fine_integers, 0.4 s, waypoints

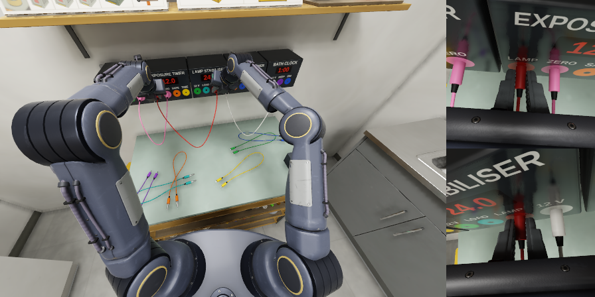R 730 36 368, 54 42 -73, 20 -91 -37, 12. L 668 300 375, 66 14 -73, 21 -98 0, 12. Base. Head 0 50. Camera 52 1 740, 64 0 -77, 0 -100 0
72992,3612,36839,-25764,-1092,-8367,1214,66761,29994,37524,-28377,-3056,-11130,1214,0,0,0,0,8711

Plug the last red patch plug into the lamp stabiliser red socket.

72815,3559,36886,-25781,-1094,-8324,2921,66671,29950,37542,-28373,-3046,-11125,3293,14,7,0,2,8708
